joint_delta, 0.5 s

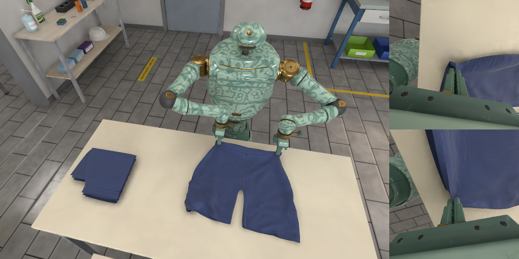R joints 99 28 -113 129 -141 91 -6, 363 -93 58, 16 -2 -99, 98 -8 16, 4. L joints 64 59 -74 130 92 -105 8, 395 235 54, 15 0 -99, 99 -8 15, 3. Torso joints 292. Base. Camera 1198 -98 1106, -65 -11 -75, -13 99 -3

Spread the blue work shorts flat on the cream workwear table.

R450495484493489481516497 L461503479496478518494498
